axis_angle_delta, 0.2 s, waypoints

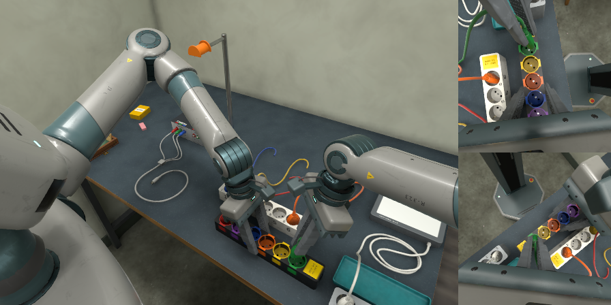R 458 -88 900, -21 16 -96, 61 79 0, 12. L 444 18 828, 3 -25 -97, -99 -13 0, 50. Camera 113 -271 1490, 51 58 -64, 71 -70 -7

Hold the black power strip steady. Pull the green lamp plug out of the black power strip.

right position: 0.0 0.0 1.0; rotation: -0.68 -0.63 0.37 0.7; gripper: 0.0
left position: 0.0 0.0 0.0; rotation: -0.43 0.38 0.82 0.4; gripper: 4.0
